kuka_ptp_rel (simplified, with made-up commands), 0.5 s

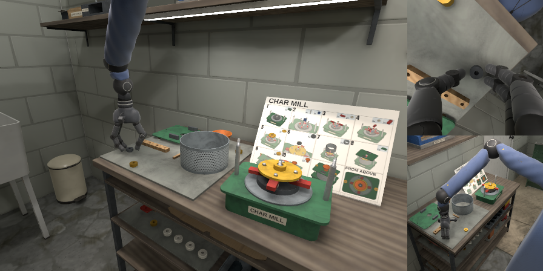R joints 102 0 -123 94 -56 10 45, 706 154 38, 0 0 -100, -74 67 0, 40, tips 0 -32 177, 15 31 178, -15 31 178. Torso joints 739. Base. Camera 351 -758 433, 61 71 -35, 76 -65 1

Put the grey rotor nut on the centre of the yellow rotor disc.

PTP_REL {A1 -0.65, A2 -0.16, A3 -0.27, A4 -0.50, A5 0.19, A6 -0.37, A7 -0.27}
GRIP(35.3)
SET_thumb({thumb_x 0.0, thumb_y 3.4, thumb_z -0.3})
SET_index({index_x 0.0, index_y -4.3, index_z -0.3})
SET_middle({middle_x 0.0, middle_y -4.3, middle_z -0.1})
